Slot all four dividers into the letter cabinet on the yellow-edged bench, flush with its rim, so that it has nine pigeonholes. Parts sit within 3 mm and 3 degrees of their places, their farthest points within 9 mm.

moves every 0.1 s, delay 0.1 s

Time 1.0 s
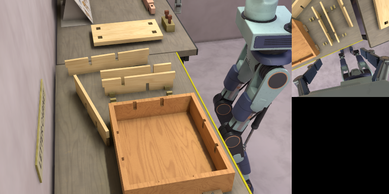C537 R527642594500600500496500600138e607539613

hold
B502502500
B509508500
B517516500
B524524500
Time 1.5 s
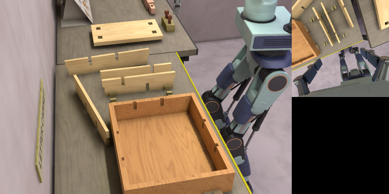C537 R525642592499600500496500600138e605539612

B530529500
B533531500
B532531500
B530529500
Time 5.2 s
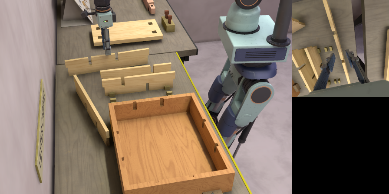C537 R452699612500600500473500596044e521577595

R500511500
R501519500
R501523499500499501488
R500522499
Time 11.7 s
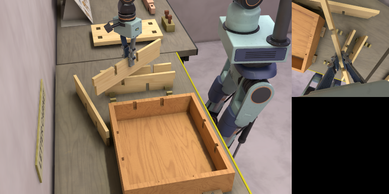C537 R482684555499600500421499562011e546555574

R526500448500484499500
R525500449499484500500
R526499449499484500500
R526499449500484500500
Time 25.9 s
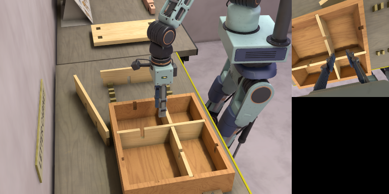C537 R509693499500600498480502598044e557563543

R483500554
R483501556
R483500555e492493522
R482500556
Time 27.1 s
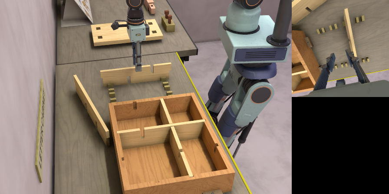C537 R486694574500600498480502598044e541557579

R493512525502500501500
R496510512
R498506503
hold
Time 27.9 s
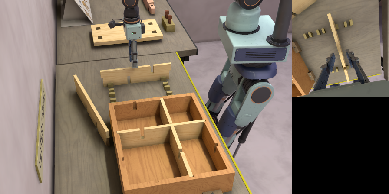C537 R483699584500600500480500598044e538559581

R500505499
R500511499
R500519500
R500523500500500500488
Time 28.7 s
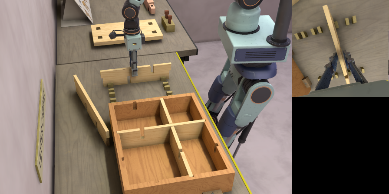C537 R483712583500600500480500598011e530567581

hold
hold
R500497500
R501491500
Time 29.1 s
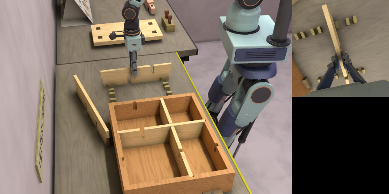C537 R483711583500600500480500598011e530567581

R501475498500498500500
R502461493500495500500
R505454482500488500500
R509456472500481500500
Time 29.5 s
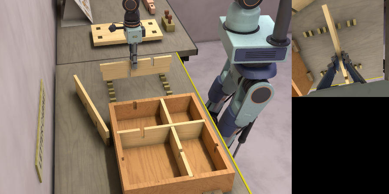C537 R484697580499600500471500596011e540558581

R511462462500474499500
R513470456500470499500
R514482451500466500500
R515492447500463500500
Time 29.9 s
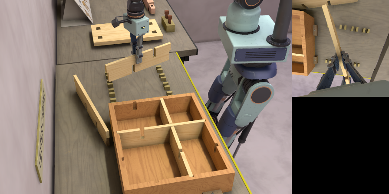C537 R489684564500600500438500579011e548552579

R516498445500462499500e504502484
R516500444500462499500e501504483
R516500445499462500500e499504484
R516500445499462500500e498506485
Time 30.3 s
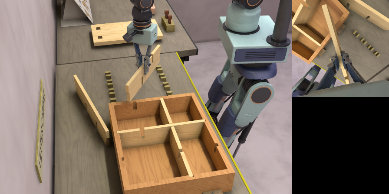C537 R496683537500600501403500524011e551553570

R515500446499463500500e496508484
R516500445500463500500
R517499445500462499500
R516500445499462499500
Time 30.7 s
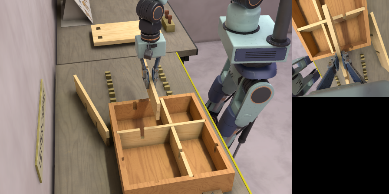C537 R502683516500600501403500475011e549556565

R515500445499462500500
R516500446499463500500
R516499446499463500500
R516500446500463500500
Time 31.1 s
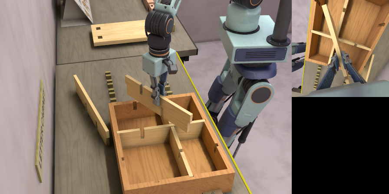C537 R510683489500600501438501421011e545565553

R516500445500462499500
R516500446501462499500
R515502448501464500500
R514504452501467500500
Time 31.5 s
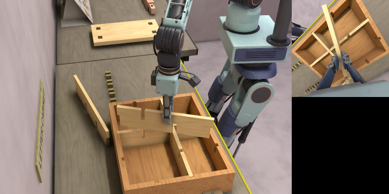C537 R517684465500600503491503400011e543578539

R511505462501474500500
R507506475500483500500
R504504488500491500500
R501502496
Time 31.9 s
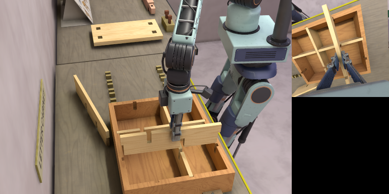C537 R520686454500600505519505402011e544587531

R500500499
hold
hold
R499503502501500501500
R499507503502500501500
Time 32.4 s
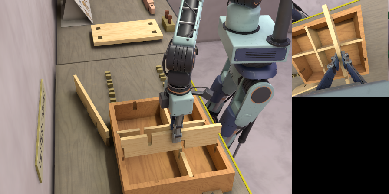C537 R520687453499600505520506402011e544589529

R500510502
R500512501
R500517501
R500521500
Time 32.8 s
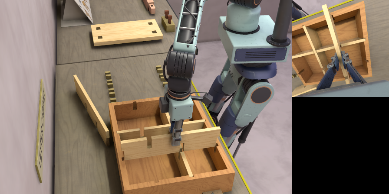C537 R520692454498600507519507402011e544591528

R500525500
R500526500500500500500
R500523500498500500500
R499521501496500499500
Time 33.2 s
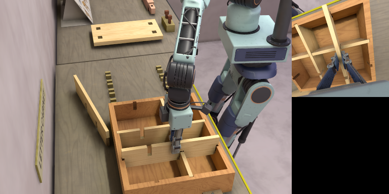C537 R520701454499600506519506402011e543596527

R499520501495500500500
R499520501497500499500
R499519500498500500500
R500515500
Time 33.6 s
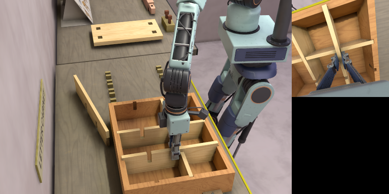C537 R520708454500600501519501402011e540597528

R500509500
hold
hold
R500503500500500500533
R500502500
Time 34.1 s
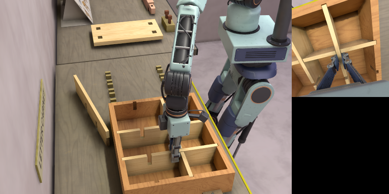C537 R520710454500600500519500402011e540598528

R500501500
R500498500
R500493500
R500488500
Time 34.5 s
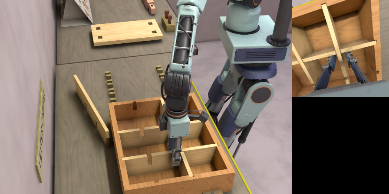C537 R520709454500600500519500402044e540597529

R498476502500501500500
R493465506500503500500
R483467515500508500500
R474476524501513500500
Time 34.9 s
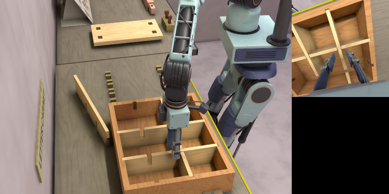C537 R518698456500600500516500401044e540589533

R464487531501518500500
R460496535500520500500
R457500537500521500500
R456500539500521500500
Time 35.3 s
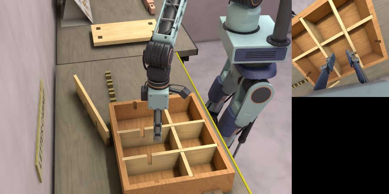C537 R502693470499600500489500401044e535584543

R457500538500521500500
R456500539500521500500
R455500539500522500500
R456500538501521500500
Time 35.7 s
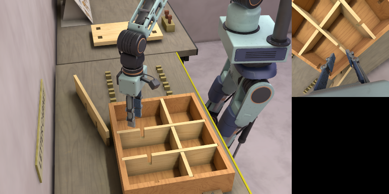C537 R483693487500600500458500409044e529584552

R456500538501521500500
R457500537500521501500
R457500538500522501500
R457501538500521500500
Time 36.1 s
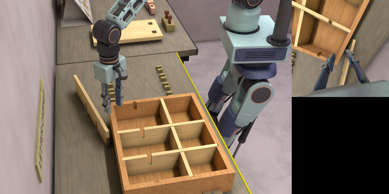C537 R464693504500600500431500428044e523587559

R458504537500520500500
R461507534500519501500
R471510525500514501500
R481512517500509501500
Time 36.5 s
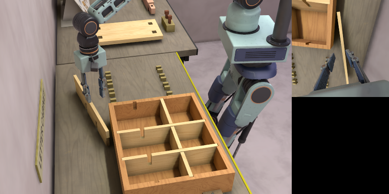C537 R447695520500600500413500451044e516596564

R490510508500505501500
R497505502
R500503499
R500501499
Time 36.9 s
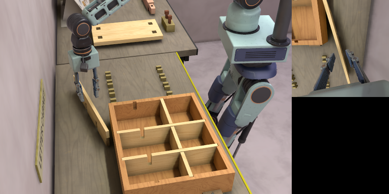C537 R443698523500600500410500457044e515599564

hold
hold
R501505500
R502511501
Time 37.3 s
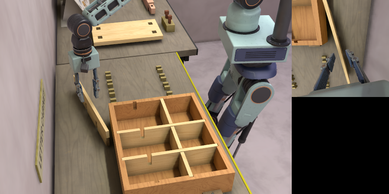C537 R443699523499600500410500457044e515599564

R502519501
R501523500500500500488
R500523500
R500519500500500500460
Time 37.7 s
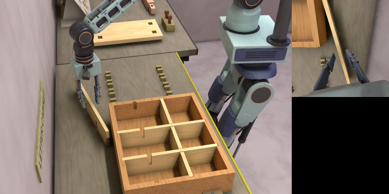C537 R444708523500600500410500457034e514604563

R500512500500500501466
R500505500
R500502500
hold
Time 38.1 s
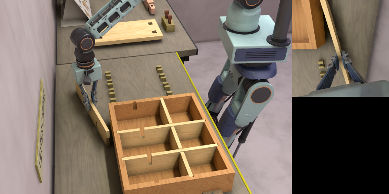C537 R444711523499600500410499457011e514605563

hold
R500497500
R500490499
R501473496
R504458491499501500500
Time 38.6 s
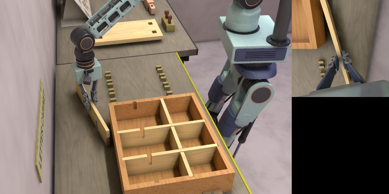C537 R444709523499600500410499457011e514602563

R509451480500502500500
R513454470500503499500
R518461459500504499500
R523471454500505500500
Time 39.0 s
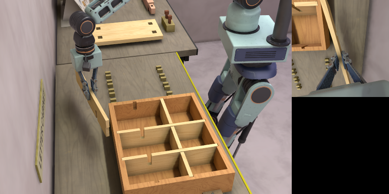C537 R448689513500600499408499460011e520594558

R528483452500505500500
R532493453500505500500
R536499455500505500500
R541499458500505500500
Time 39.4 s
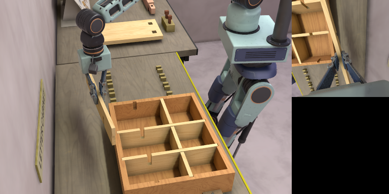C537 R461683492499600500405499467011e526592547

R546499463500505499500
R548499469500505498500
R550501473500505497500
R549503476500505497500
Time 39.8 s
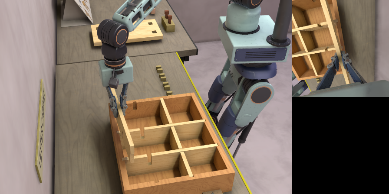C537 R478683478501600500403501474011e533588541

R540505482500504498500
R527505488500502498500
R514504495
R505503499500500498500
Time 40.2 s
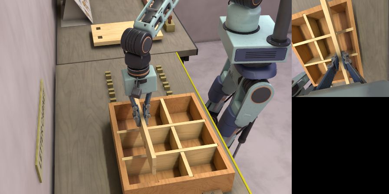C537 R495685469504600500402504480011e539585537

R501501500
hold
hold
R498503500501500499500
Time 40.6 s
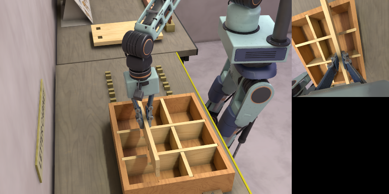C537 R496686469505600500402505480011e539586537

R497507500502500498500
R498511500
R500512500
R500515500
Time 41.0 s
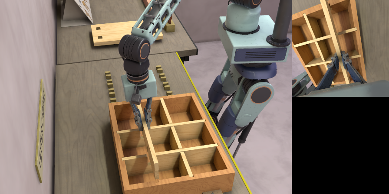C537 R496689469508600502402508480011e537590535

R500521501
R500526500
R501525500
R501523500500500502500
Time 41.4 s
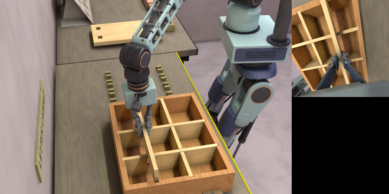C537 R496698468507600502402507480011e536594534

R501521500499500504500
R501520501499500505500
R500520500500500504500
R500518500
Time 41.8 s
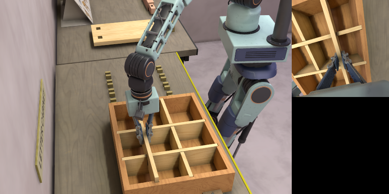C537 R496706469502600500402502480011e537594533

R500515500
R500509500
R500505500
hold
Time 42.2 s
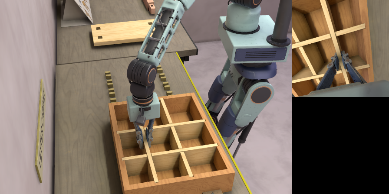C537 R496709469502600501402502480011e537596532

hold
R500503500500500501533
R500501500
R500500500
R500497500
R500495500
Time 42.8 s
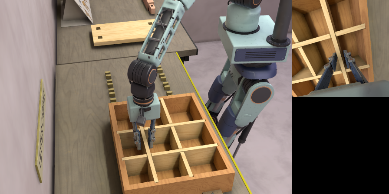C537 R496709469501600501402501480041e537595532

R500491500
R501480500
R500468500
R500459500
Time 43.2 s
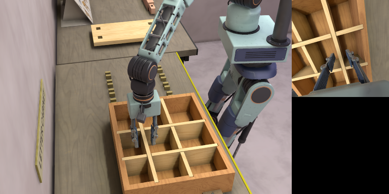C537 R496703468501600501402501480044e538590534

R500456500
R500456500
R500459500
R500469500
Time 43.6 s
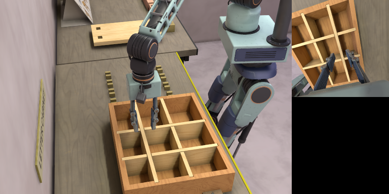C537 R496686469500600500402500480044e541583537

R500481500
R500491499
hold
hold
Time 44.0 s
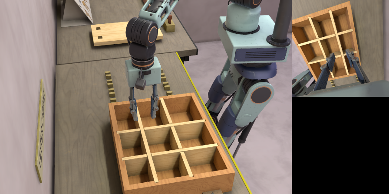C537 R496677469500600501402501480044e542580538

hold
hold
hold
hold
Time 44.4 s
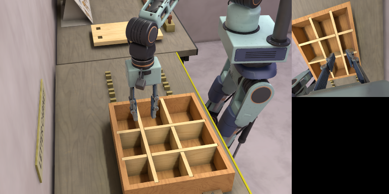C537 R496677468501600501402501480044e542580538

hold
hold
hold
hold
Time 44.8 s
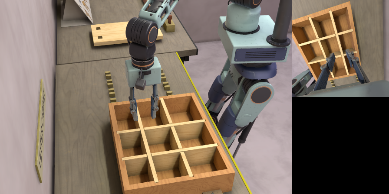C537 R496677468501600501402501480044e542580538

done
